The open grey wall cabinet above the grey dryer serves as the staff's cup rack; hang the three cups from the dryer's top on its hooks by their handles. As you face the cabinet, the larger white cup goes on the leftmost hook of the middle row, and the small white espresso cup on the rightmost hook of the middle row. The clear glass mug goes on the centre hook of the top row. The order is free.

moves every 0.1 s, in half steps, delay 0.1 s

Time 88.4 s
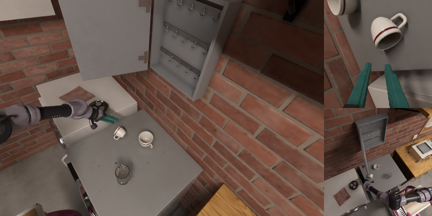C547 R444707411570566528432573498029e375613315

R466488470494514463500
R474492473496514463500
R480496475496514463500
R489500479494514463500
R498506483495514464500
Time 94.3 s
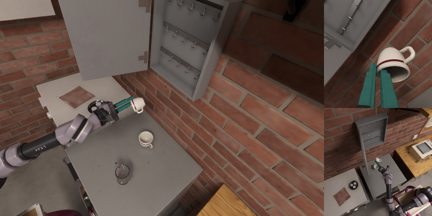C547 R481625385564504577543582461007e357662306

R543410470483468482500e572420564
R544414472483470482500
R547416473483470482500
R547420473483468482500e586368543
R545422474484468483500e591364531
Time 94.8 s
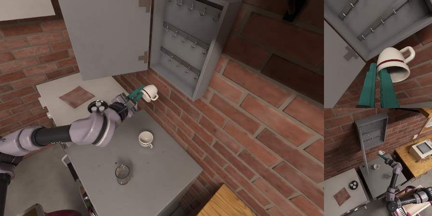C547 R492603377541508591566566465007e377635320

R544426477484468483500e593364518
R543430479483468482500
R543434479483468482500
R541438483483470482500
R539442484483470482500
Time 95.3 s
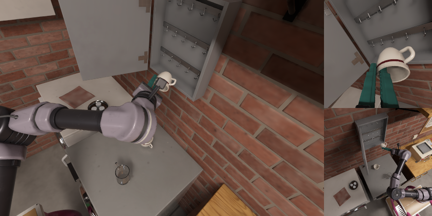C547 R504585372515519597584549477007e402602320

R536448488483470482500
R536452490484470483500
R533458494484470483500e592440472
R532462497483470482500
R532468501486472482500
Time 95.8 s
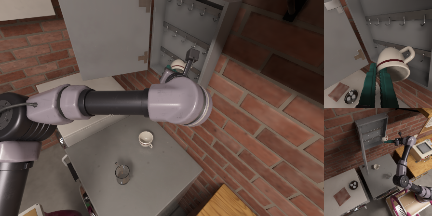C547 R514574371492534594595532497007e427582313

R531472508490478485500
R531478515493484490500
R519488510
hold
R497496499
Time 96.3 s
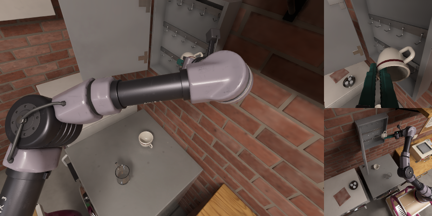C547 R521570373483541590596526507007e441578308

hold
hold
hold
R495496498
hold
R495496498
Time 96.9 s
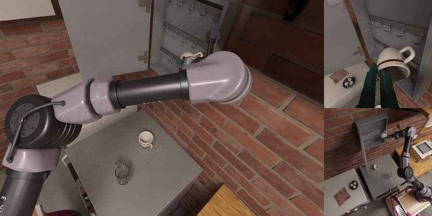C547 R520570373483540590596526507007e441578308

hold
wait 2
R504496520503500501500
R511494542504500503500
R516498543
R516498530
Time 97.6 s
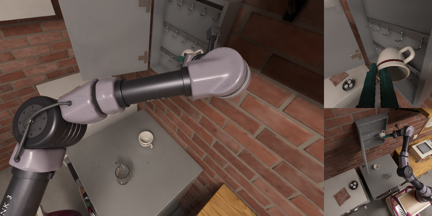C547 R522570380482539590596527507007e445581309

R517502518e524520508
R513504511
R511512508503500489500
R510520506506500477500
R509526504506500469500
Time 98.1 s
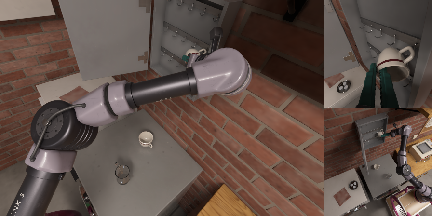C547 R527573384486539591598519507007e448587312

R510526502506500468500
R504516500504500478500
R499504498
hold
hold
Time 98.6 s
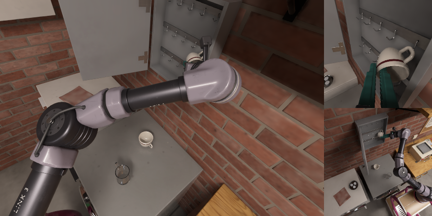C547 R528577385492538592600503508007e446593316

R496498497500500500518
hold
hold
hold
hold
hold
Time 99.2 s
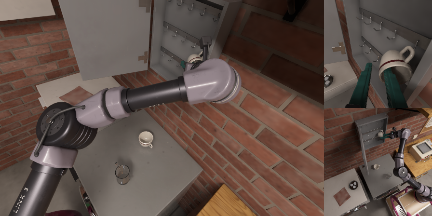C547 R528577385492538592600503508025e445593316

hold
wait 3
R501498497
hold
hold
hold
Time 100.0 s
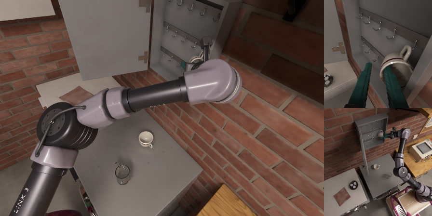C547 R529577384492538592600503508025e446593316

R497492486
R500486470
R502476452
R501474438499502503500
R488482425498508505500e471470488
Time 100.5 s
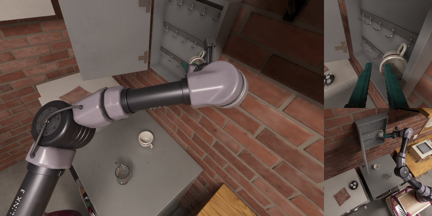C547 R529574375492538592600503507025e445587313

R474500425495514507500e450482499
R471514445492522511500e440502511
R476526467490530515500
R482536487489532517500
R483538493489532517500
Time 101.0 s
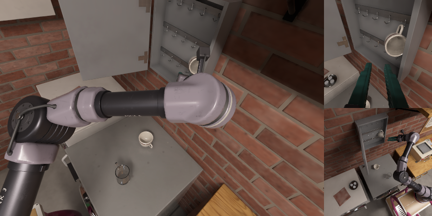C547 R524579363508544590598515484025e430589317

R486544499489532517500
R483548502489532517500
R483554507490532515500e460564528
R482558509490530515503e464570526
R482564514491532516500e465570523
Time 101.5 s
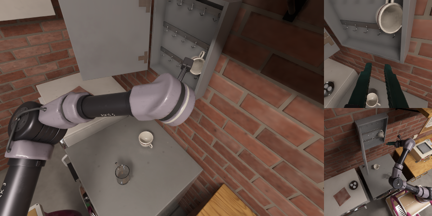C547 R520593364525555580585526455025e419605324

R482564517491532516500e465568519
R481568519489532517500e467568515
R482572521489532517503e468568512
R483576523491532516500e469566510
R482576525491532516500e472564508
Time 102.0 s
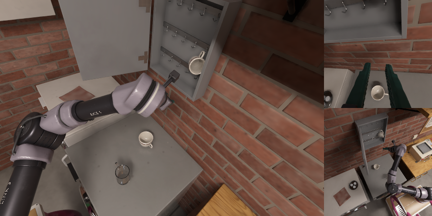C547 R515613370538566565563533430029e410623328

R483578527491532516500
R483580527491532516500
R481582528489532517500
R481582528488530515504e487546500
R482582530490530515500e491546500
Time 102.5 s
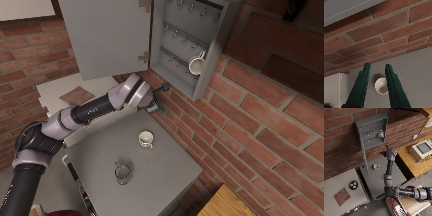C547 R511635378543578546534533412029e404637328

R485584531491532516500e496536500
R484582529491532516500e498526501
R484580529491532516500e503520501
R483580527491532516500e507514501
R484578526491532516500e513508502
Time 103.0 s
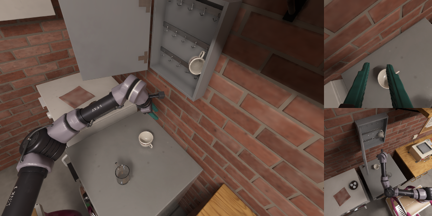C547 R507658387541588525501527404033e404644329

R485576524491530516500e520504503
R487574523491530516500e527500504
R486572521491532516500e532496506
R487570518491532516500e539492504
R490566515491532516500e546490505
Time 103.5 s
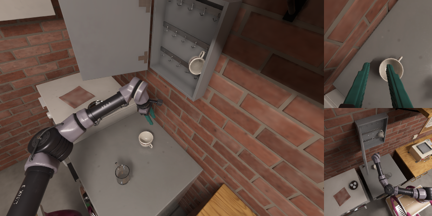C547 R503679394531595506469516406033e412644330

R491562514491532516500e552490504
R491558509491532518500e558490503
R492556506493530517500
R495550503493524513500
R496544502496516509500
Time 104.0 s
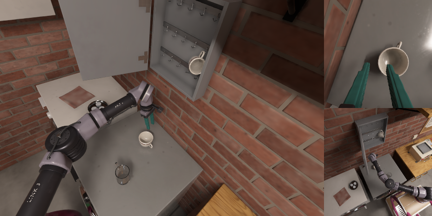C547 R501696397516598491443502418033e426642330

R499524498498508505500
R499506498
hold
hold
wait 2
R500524496
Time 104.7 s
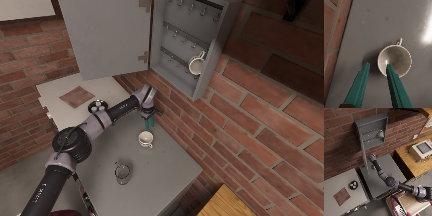C547 R501699397514599490440500420033e429643330

R501552493
R503564492
R503558494
R504546495
R503530496e504528498
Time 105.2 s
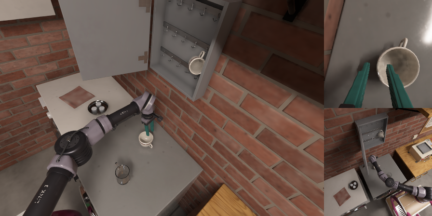C547 R502713396514598489440500420033e429651330

R501512497
hold
hold
R499496498500500500467
hold
hold
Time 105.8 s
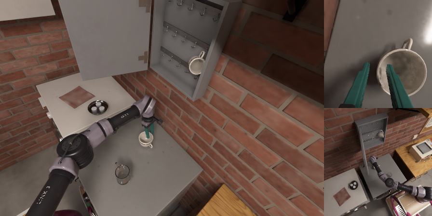C547 R502717395514598489440500420033e429654329

hold
hold
hold
hold
hold
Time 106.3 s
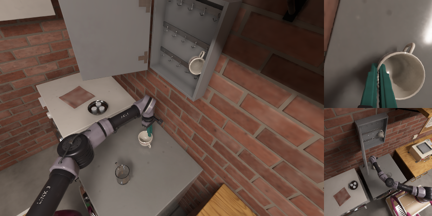C547 R502716395513598489440499420003e430653329

R499474498
R499446498503498496500
R496418497506488494500
R495404498510478493500
R493404499515472490500e441478500
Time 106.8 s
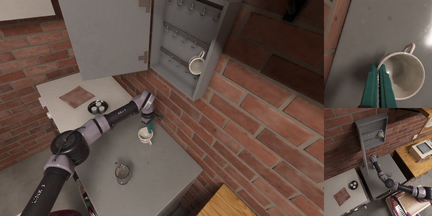C547 R502701395518598495447505415003e422647330

R495414498517470489500e442490497
R494416497515470490500e448490496
R492414497515468490500e454486495
R489412497517468489500e457484496
R489412497516468487500
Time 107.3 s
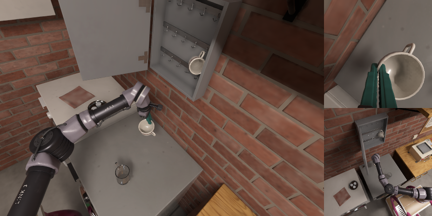C547 R500679395526595517475523406003e408644329

R488412495516468487500
R486412496515470490500
R486410496515470490500e479474495
R486410496517468489500e482476496
R486412496517468489500e484472495
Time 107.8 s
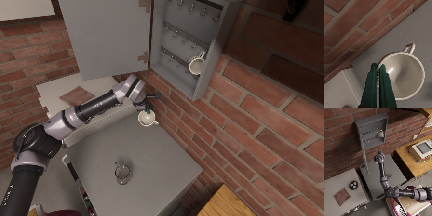C547 R497656395528588539507538408003e400637328

R484410495517468489500e486464494
R484410495517468489500e488460495
R484412495515468490500e493456495
R484414495515468490500e496454493
R484412495517468489500e498454492
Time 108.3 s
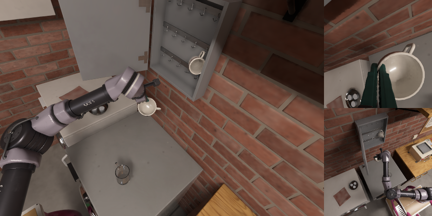C547 R493633395522578559538549421003e398626326

R486414494517468489500
R486416494517468489500
R486418496517470489500
R485420497517468489500e512450489
R486422499517468489500e517452489
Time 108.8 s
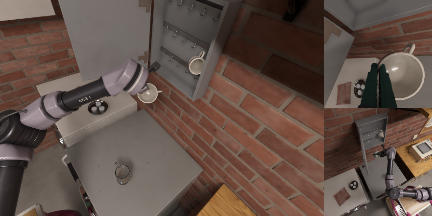C547 R489611394509566575563554445003e399612323

R487424498517468489500e519448488
R487426498517468489500
R489428497517468489500
R490430498517468489500
R491434500517468489500
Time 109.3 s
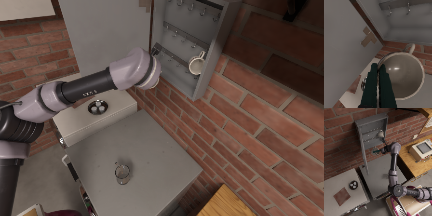C547 R486592394491554584581552475003e406597319

R492438502517468489500e537458485
R494442501517468489500
R496446502517468489500
R499448503519468488500
R501454506519468488500
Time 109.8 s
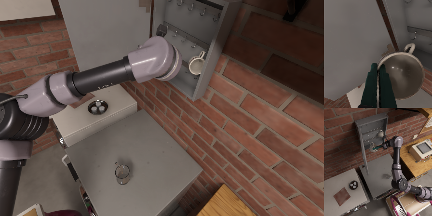C547 R485578396471543585589544508003e417585314

R503458505517468489500
R506462506517470489500
R510466511517470489500
R516472517513476491500
R520478517511484494500
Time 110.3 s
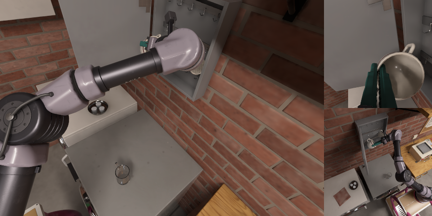C547 R488569399451535580586532539003e436580310

R512486510505492497500
hold
hold
hold
R501496524504500498500
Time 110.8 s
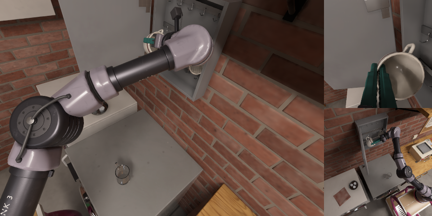C547 R490568401449534579585531542003e441581310

R505494547
R511498546502502499500
R514496531e540528506
R516500521
R512506514502500499500
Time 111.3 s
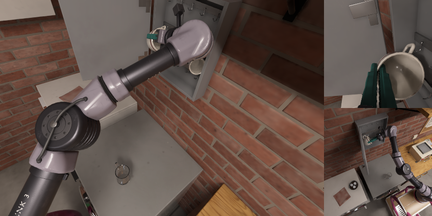C547 R493568411450534579586529542003e452587311

R509512509504500491500
R507518505507500483500
R505522502509500475500
R506524499509500470500
R502516499506500481500
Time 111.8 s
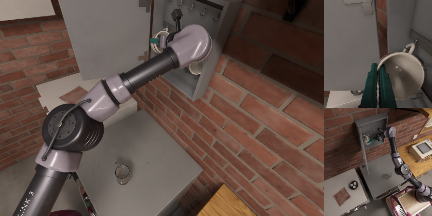C547 R496574413456538581589511543003e450591314

hold
hold
hold
R498498496498500501531
hold
hold
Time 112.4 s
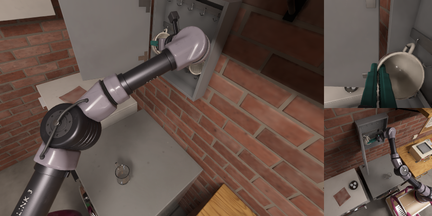C547 R496575413457538582590509544003e449592315

hold
hold
R497496499
hold
hold
hold
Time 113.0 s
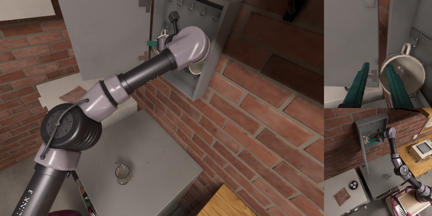C547 R496575413457538582590509543034e449592314

R504492486
R510484472
R520476456
R522474443499500498500
R514480420496504500500
R499490403492510502500
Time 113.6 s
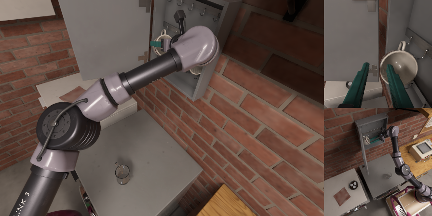C547 R501571403457539582590509543034e447584311

R488508409484518504500e422468494
R487526421476524506500
R486538431474526507500
R484544431475528509500
R482554432472528508500
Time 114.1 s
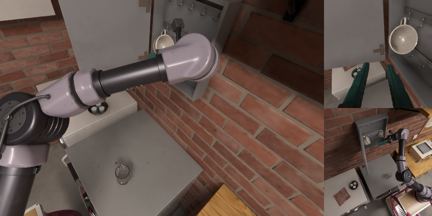C547 R498576381471550582596520522034e426580311

R481562433472526508500
R482570435474526507500
R480576436474528507500
R476582438474528507500e439534514
R476586438474528507500e439532509
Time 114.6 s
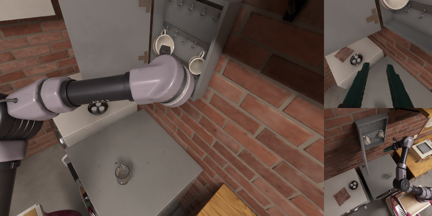C547 R493595363487566574595529491034e409586314

R476590438474526507500
R475592441474526507500
R475594445472526508500
R476596447474526507500
R477598449475528509500e464580521
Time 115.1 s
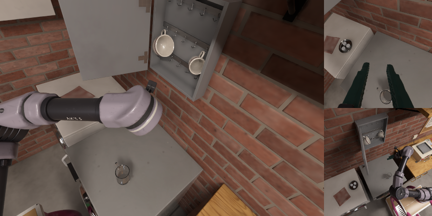C547 R487620348498581559587531462034e395600318

R477596451475526509500e467584520
R477598453474526507500
R476598454474526507500
R477598456477526508500
R478596458477528508500e473582505
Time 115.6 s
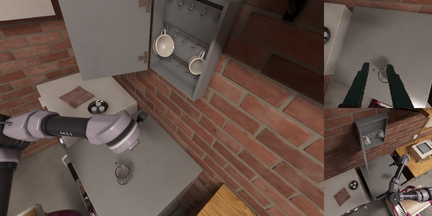C547 R481647336504592540572525435034e387622322

R479594461475528509500e477584503
R481592465474526507500e479578500
R483588468475526509500e480568497
R483584473475528509500e484560495
R487578475475528509500e488554495
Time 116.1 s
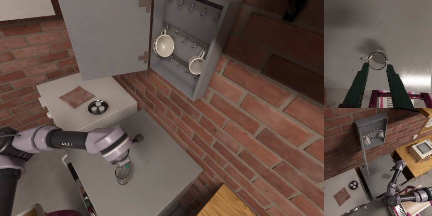C547 R476673327504598517551513415034e381642322

R490572481476526506500
R493562486482520505500
R495550491488512504500
R496528493495506503500
R498508496
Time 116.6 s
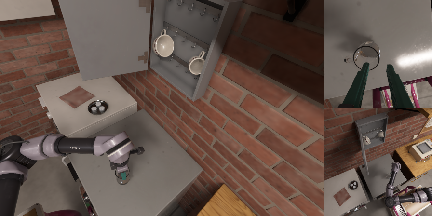C547 R474690323500600500534500406034e380651321

hold
hold
hold
R499526498e497528495
R498556496
R498566496
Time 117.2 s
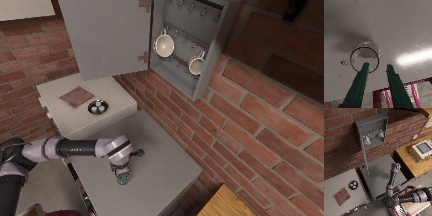C547 R474697323500600500534500406034e379656320

R499560498
R499546498
R499532498e496530493
R499514498
hold
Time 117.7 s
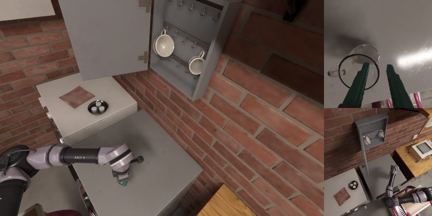C547 R474708323500600500534500406034e379663318

hold
R499498498500500500466
hold
hold
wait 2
R499500498
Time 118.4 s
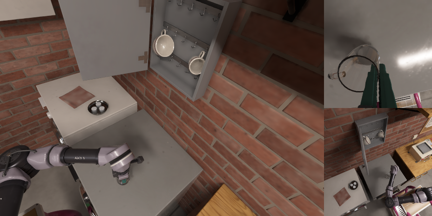C547 R474708323500600500534500406003e379663319

hold
hold
R499476498
R500448500
R500418504505504504500e513432516
R500396509510508511500e523402522
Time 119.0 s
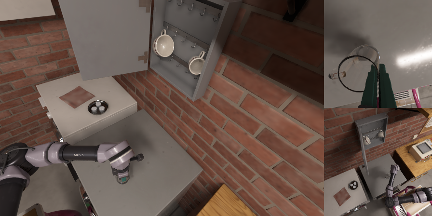C547 R474699323499600500533501406003e380655320

R501388515513512516500e532376522
R501388520515514519500e536364513
R502390521517514520500e538362503
R505390522517514520500e537364494
R506392524517516518500
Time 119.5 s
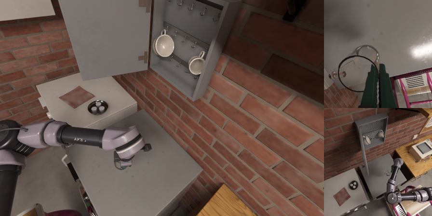C547 R474669329483597515519518404003e389621323

R507392526517514518500
R508390528517514518500e539376466
R509390529517514518500e538384462
R510392531517514518500e539390454
R511394533517514518500e541396449
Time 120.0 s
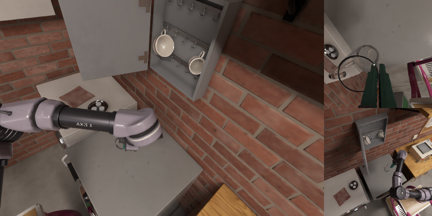C547 R477641337470590531502533406003e399588313

R512394535515514519500e542404446
R512394536517514518500
R512394536517514518500
R515392537517514518500
R518394538517514520500e547440448
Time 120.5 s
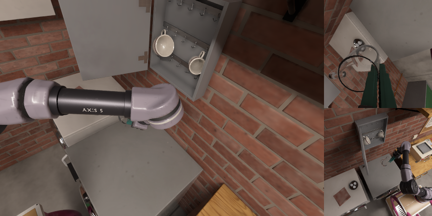C547 R481613347461579547483544412003e411565298

R517396541517514520500
R518396543517514520500
R520396542519516519500
R523396544520518521500e547474469
R525398548518516522500e547484477
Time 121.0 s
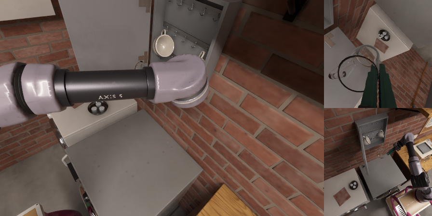C547 R487586359455563564462552423003e424554286

R528400549519516524500e549488481
R531402549522518525500
R533408550522520525500
R534418552522520525500
R535430549522520525500
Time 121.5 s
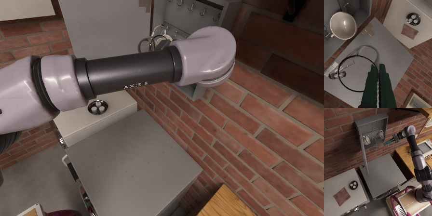C547 R496561372456540580439553440003e436553283

R539440547521518523500e526516516
R538454541517514518500
R535470536511510512500
R519482519
R506494506504502503500
